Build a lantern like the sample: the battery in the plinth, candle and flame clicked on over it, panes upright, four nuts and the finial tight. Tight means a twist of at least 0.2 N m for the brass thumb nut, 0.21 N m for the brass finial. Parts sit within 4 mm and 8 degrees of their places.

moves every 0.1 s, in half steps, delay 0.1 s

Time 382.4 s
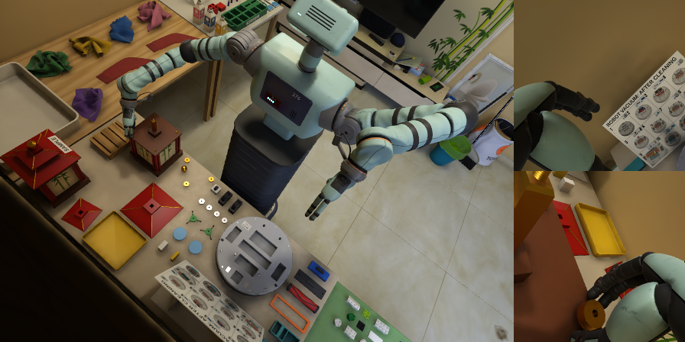C558 R427782446499600501504501400033t513516604i520562606m506562605e479725517 L580671330500600499561501579080t513510603i518411604m503410605e663623377

R502494499499394498500
R502494499500394500500
R502496499500394500500
R502496499500400500500
R502494499502438499500
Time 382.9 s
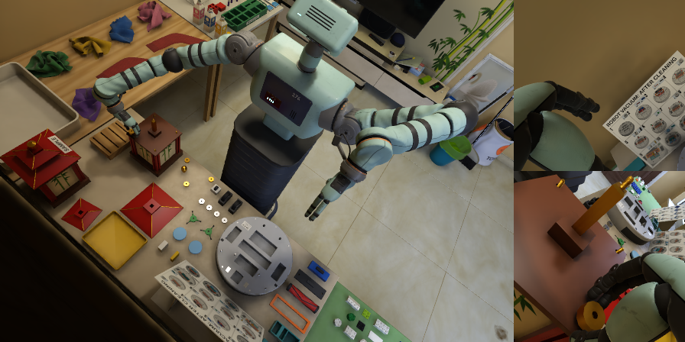C558 R427782446500600498590499457033t513517604i520562606m506562605e464720490 L580671330500600499561501579080t513510603i518411604m503410605e663623377

R502494499503478501500
R503494501
hold
Rt500503500i500496500m500497500
Rt500505500i500494500m500495500
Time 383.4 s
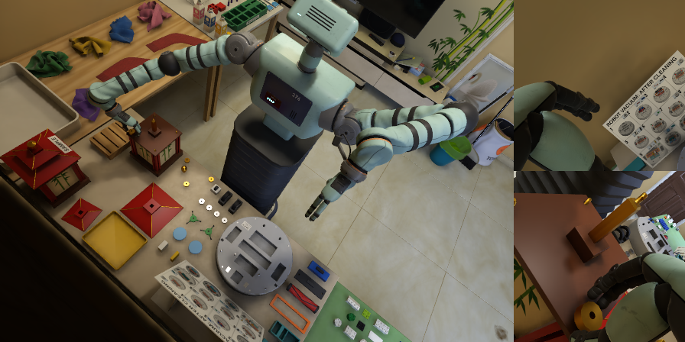C558 R427781446500600499594500466032t513517604i520562606m506562605e463719487 L580671330500600499561501579080t513510603i518411604m503410605e663623377

R502498499t500505500i500494500m500495500
Rt500504500i500493500m500495500
Rt500504500i500494500m500495500
Rt500499500i500493500m500495500
Ri500499499m500495500
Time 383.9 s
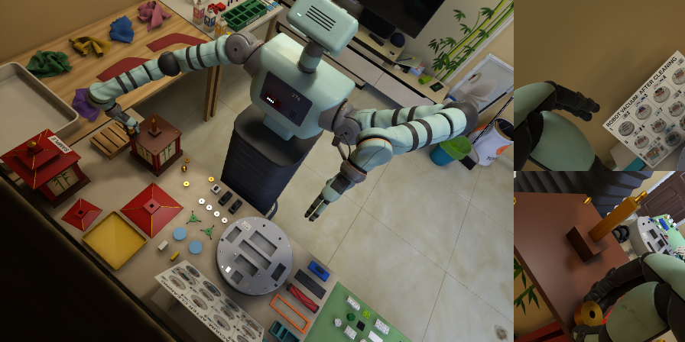C558 R427782445500600500594500466020t513521605i520554606m506554606e463719487 L580671330500600499561501579080t513510603i518411604m503410605e663623377

Rt500505499i499495498m500498499
Rt500512497i499494498m500497498
Rt501514496i499493498m499496497
R500496500500508500500t500510497i499494498m500497498
R502498499500546500500t500509498
R503498501500586500500
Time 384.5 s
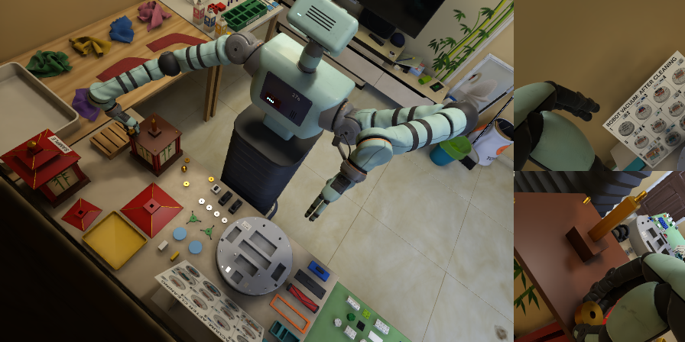C558 R427782446500600500591500459018t513523604i521553606m506554605e464720491 L580671330500600499561501579080t513510603i518411604m503410605e663623377

R501496502500604500500t501510498m499495499
R501498502498608501500t502512497i498493498
R500498500497608499500t502514497m499494498e558520587
R500498500497608499500
R500498500498608501500i499492498e552510566
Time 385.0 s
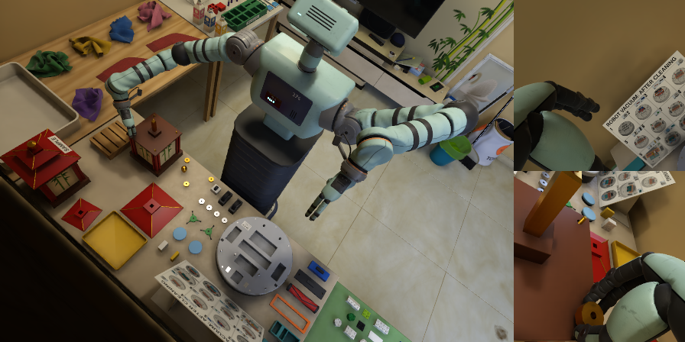C558 R427782446500600501526501403018t513523604i520552605m505554605e474723511 L580671330500600499561501579080t513510603i518411604m503410605e663623377

R501498502500608500500
R503500501498608501500e552532522
R502500499498608501500
R500498500498608501500e569582456
R500498500499610503500
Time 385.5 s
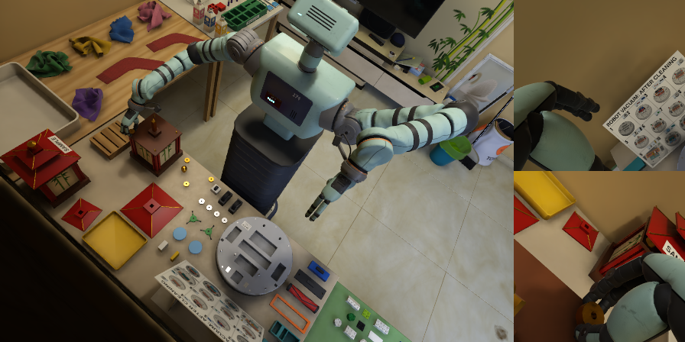C558 R427782445501600500423501436017t512523604i521552606m505554605e492736517 L580671330500600499561501579080t513510603i518411604m503410605e663623377

R500498500501610502500
R500498500503602501500
R502498499503564501500
hold
hold
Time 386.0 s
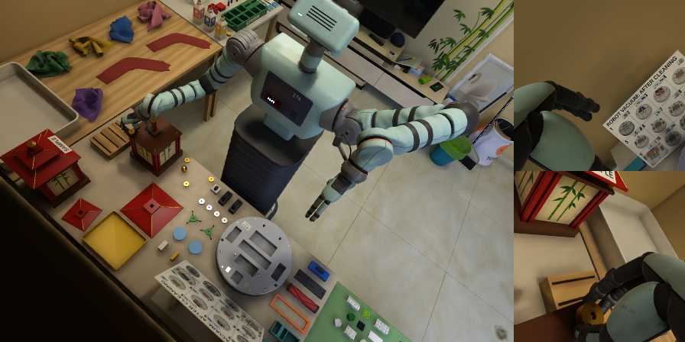C558 R427782445500600499401501510017t512523604i521552606m505554605e502749496 L580671329500600499561501579080t513510603i518411604m503410605e663623377

hold
Rt503511497i498494498
hold
Rt501505499i499496499m500497499
R501498502500496500500t499500500i501499500m500500501
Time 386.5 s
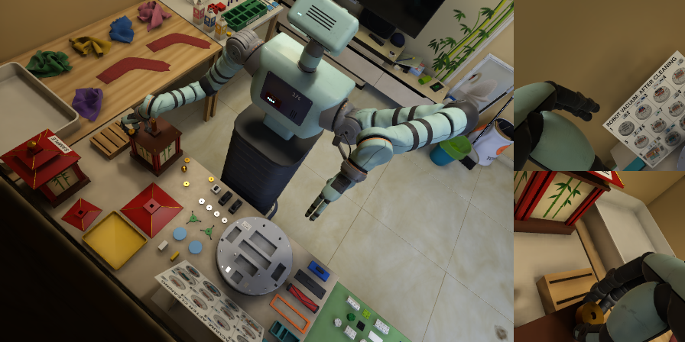C558 R427782445500600500401500510017t513523605i520553606m505554605e502749496 L580671330500600499561501579080t513510603i518411604m503410605e663623377

R501498502500492500500t500499500i501501500m500501500
R501498502500492500500t500499500i500501500m500502500
R501498502500470500500t500498500i500502500m500502500
R500498500500430500500t499497500i500503500m500503500
R501498502500404500500t500494500i500509500m500506500
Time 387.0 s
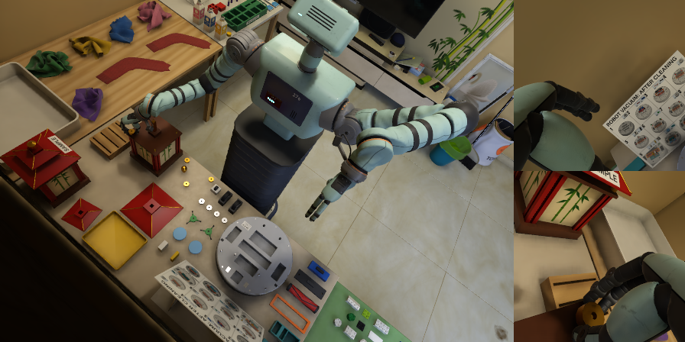C558 R427782445500600500401500490022t513521605i521555606m505557606e498745506 L580671330500600499561501579080t513510603i518411604m503410605e663623377

R502496503497394499500i499507500
R502496503497392499500t500498500
R501496502497394499500m501501500
R499496503499396498500e436434508
R498494501499396498500
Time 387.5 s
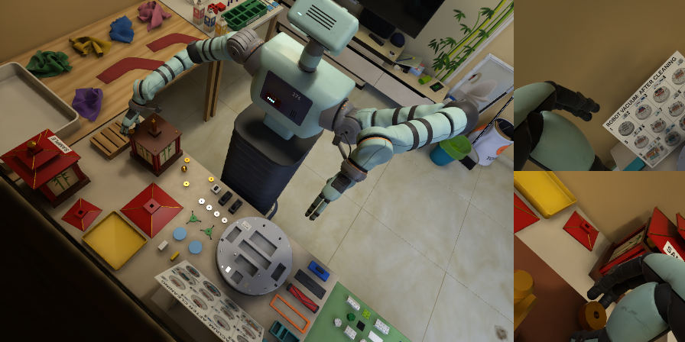C558 R428782446500600501455501411033t512516605i520562606m505562606e481723521 L580671330500600499561501579080t513510603i518411604m503410605e663623377

R499494498497394499500
R499492498497394499500
R501494497497392499500
R501494497499392498500
R502494499500394500500
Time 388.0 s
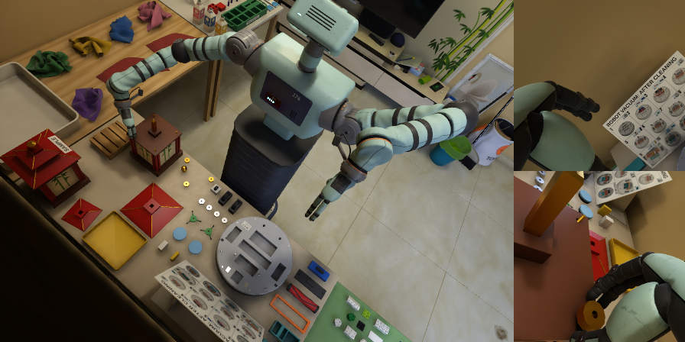C558 R427782446500600499552500414033t512516605i520562606m506562606e468720503 L580671330500600499561501579080t513510603i518411604m503410605e663623377

R502494499501394502500
R502494499503418501500
R502494499502460499500
hold
hold
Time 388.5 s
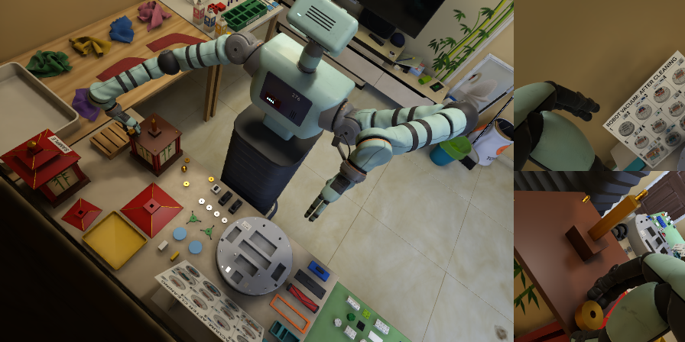C558 R427782445500600499594499466033t512516605i520562606m506562606e463718488 L580671329500600499561501579080t513510603i518411604m503410605e663623377

hold
hold
hold
hold
hold
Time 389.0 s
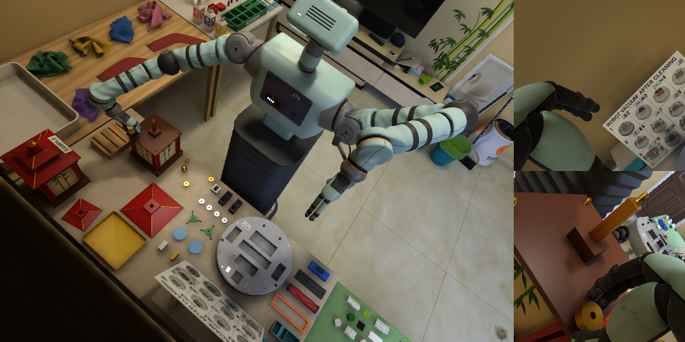C558 R427782446500600499594499466033t512516605i520562606m506562606e463718487 L580671330500600499561501579080t513510603i518411604m503410605e663623377

R501498502
hold
hold
Rt500504500i500495500m500497500
Rt500506500i500493500m500494500
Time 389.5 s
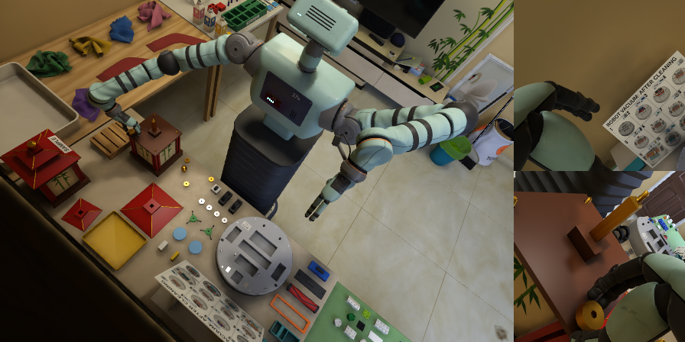C558 R427782446500600499594499466032t512517605i520561606m506561606e463718487 L580671330500600499561501579080t513510603i518411604m503410605e663623377

Rt500506500i500492500
Rt500506500i500492500m500494500
Rt500505500i500496500m500494500
Rt500500499i500498499m500494500
R501496502t501505499i499494498m500498499
Rt501511497i499491497m499497497
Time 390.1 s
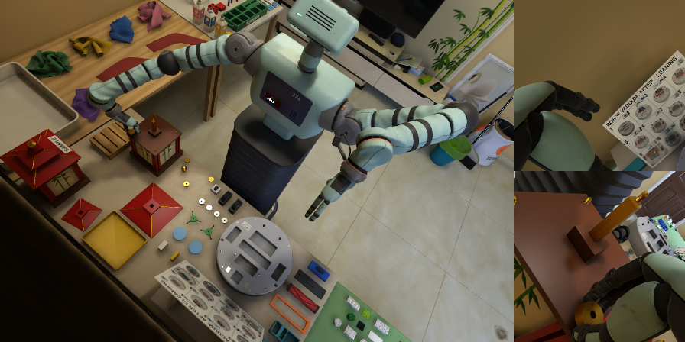C558 R427782446500600499594499466019t513522605i520554606m506554606e463718487 L580671330500600499561501579080t513510603i518411604m503410605e663623377

Rt501516496i499489497m499495497
Rt501514496i499491497
Ri498491497
hold
Rt502512497
hold
R502496499501508502500
R502496499501546502500
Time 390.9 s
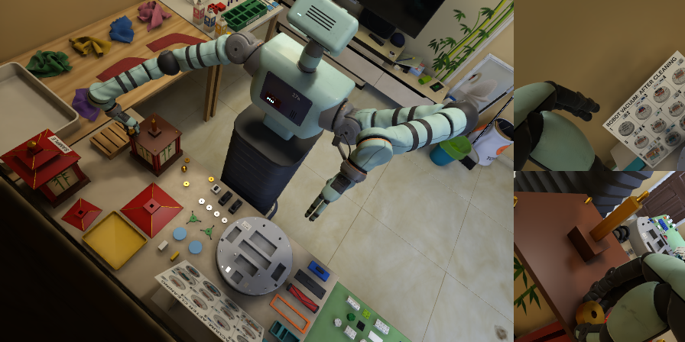C558 R427782446500600500594500465017t512524605i521554606m505554605e463718488 L580671330500600499561501579080t513510603i518411604m503410605e663623377

R501498502500586500500t501511497i498491498
R501498502499604498500m500497499
R501496502497608499500t502513496i498490497
R501498502498608501500t503514496i498489497m500496499
R501498502500608500500t503515496m500496498e550504582
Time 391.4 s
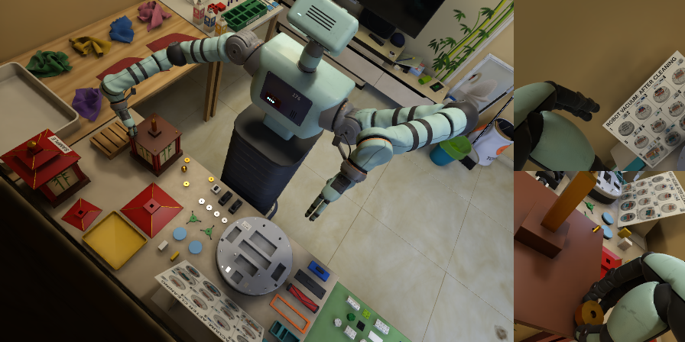C558 R427782446500600501536501407017t511524604i521553606m505553605e472720511 L580671330500600499561501579080t513510603i518411604m503410605e663623377

R501498502500610500500t504514496m500495498
R501500502498608501500e540504551
R504498500498606501500i497489496
R503498498498606501500e560564497
R502498499498608501500
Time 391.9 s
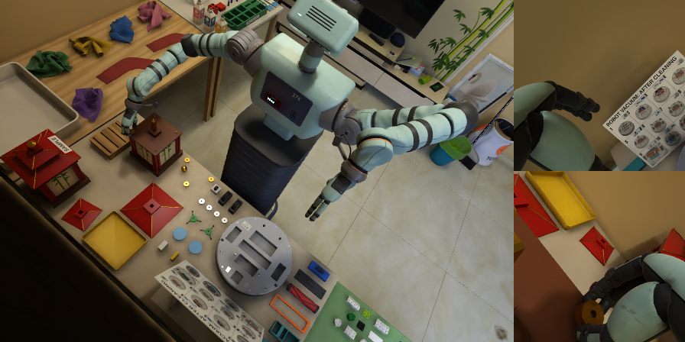C558 R427782446501600501439501421017t510524604i521553606m505553605e484727521 L580671330500600499561501579080t513510603i518411604m503410605e663623377

R500498500499610503500
R500498500501612502500
R502498499501604502500
R502498499503564501500
R502498499503522501500
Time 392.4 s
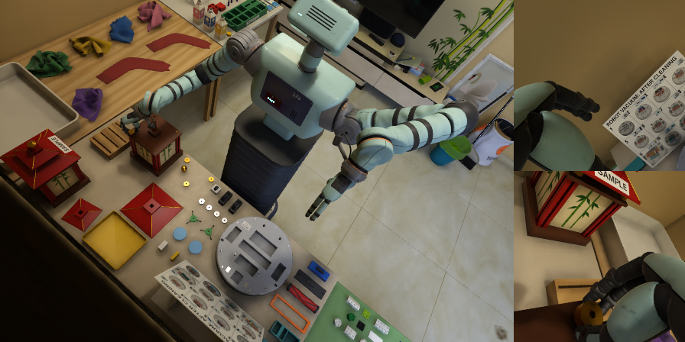C558 R427782446501600498400501501017t511523604i521553606m505552605e497745504 L580671330500600499561501579080t513510603i518411604m503410605e663623377

hold
Rt506515496m500497499
Rt504511497i498492498
R502498499500496500500t501504499i499497499m500499499
R502498499500494500500t499499500i500501500m500501500
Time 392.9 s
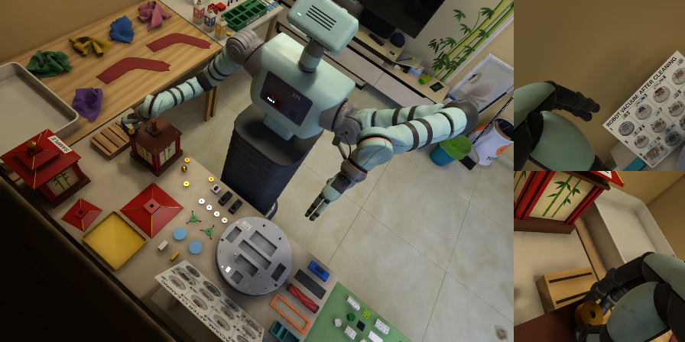C558 R427782446500600499401500510017t511523604i520553606m505553605e498747501 L580671330500600499561501579080t513510603i518411604m503410605e663623377

R500498500500492500500t499499500m500501500
R500498500500486500500t500498500i500501500m500502500
R500498500500452500500t500498500i500502500m500503500
R500496500500414500500t501495500i500507499m500506500
R501496502500396500500t501494500i500508499m500507500
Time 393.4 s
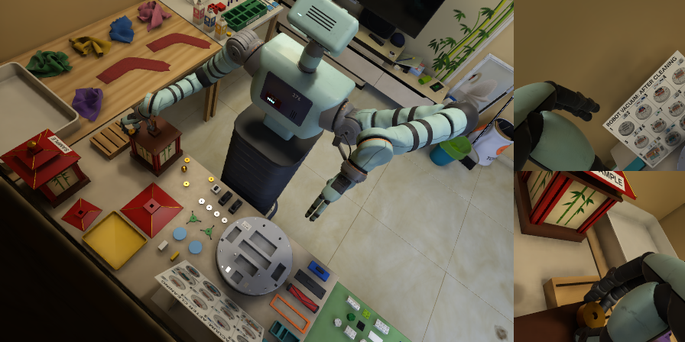C558 R427782445500600500402500481023t511520605i520556606m505556605e493739512 L580671330500600499561501579080t513510603i518411604m503410605e663623377

R502498503500392500500t501497500i500505500
R502496503497394499500t501499500
R501496502496396498500m501501500e434414519
R497494502499396498500
R496494500498394501500
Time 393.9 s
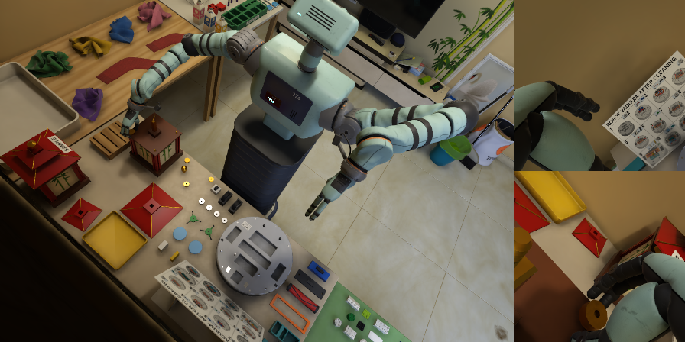C558 R428783446500600501464501407034t512516605i520562606m505562605e476717521 L580671330500600499561501579080t513510603i518411604m503410605e663623377

R499494498497394499500
R501494497497394499500
R502494499499392498500
R502494499500394500500
R502496499500394500500
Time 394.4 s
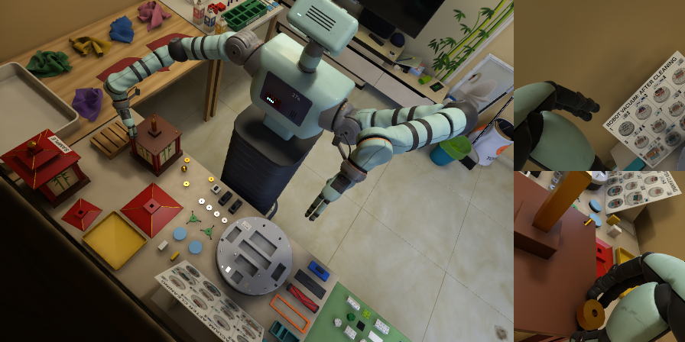C558 R427782446500600499560500420034t512516605i520562606m506562605e466718501 L580671330500600499561501579080t513510603i518411604m503410605e663623377

R502494499502400499500
R502492499503438501500
R503494498503478501500
hold
hold
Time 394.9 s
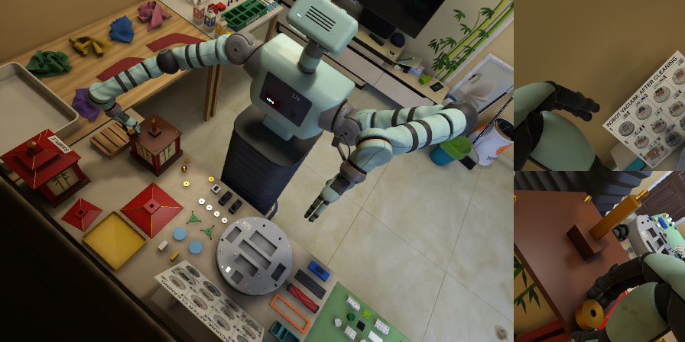C558 R427782445500600499594500466034t512516605i520562606m506562605e462717488 L580671329500600499561501579080t513510603i518411604m503410605e663623377

hold
hold
Rt500506500i500493500m500496501
hold
Ri500493499m500495500
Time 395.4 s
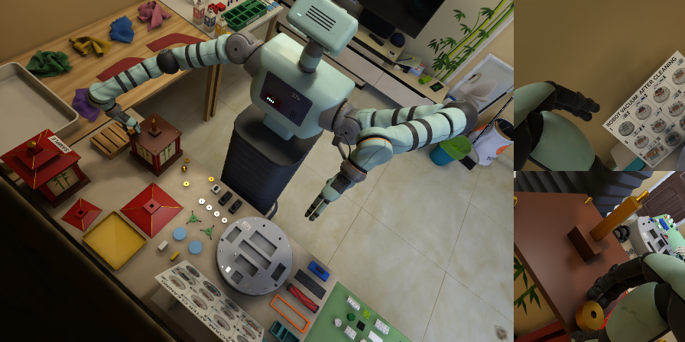C558 R427782446500600500594500466028t512519605i520559606m506561605e462717487 L580671330500600499561501579080t513510603i518411604m503410605e663623377

Rt500505500i500493500m500494500
Rt501500500i500494500m500494500
Rt500499500i499499500m500494500
Rt500502499i499498499m500499499
Rt501508498i499494498m500498498
